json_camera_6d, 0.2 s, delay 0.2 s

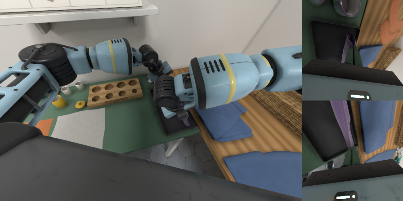R 148 62 443, 51 42 75, 82 -50 -28, 2. L 93 -96 567, 51 41 76, 82 -50 -28, 2. Base. Head 12 52. Camera 493, 0 -61 -79
{"right": {"position": [0.148, 0.062, 0.443], "rotation": [-0.259, -0.760, 0.596, 0.820, -0.500, -0.280], "gripper": 0.002}, "left": {"position": [0.093, -0.096, 0.567], "rotation": [-0.262, -0.763, 0.591, 0.818, -0.500, -0.283], "gripper": 0.002}, "base": [0.000, 0.000, 0.000], "head": [0.210, 0.909]}

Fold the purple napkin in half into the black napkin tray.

{"right": {"position": [0.134, 0.076, 0.455], "rotation": [-0.259, -0.760, 0.596, 0.819, -0.500, -0.281], "gripper": 0.003}, "left": {"position": [0.078, -0.082, 0.579], "rotation": [-0.262, -0.763, 0.591, 0.818, -0.501, -0.284], "gripper": 0.002}, "base": [0.000, 0.000, 0.000], "head": [0.208, 0.909]}
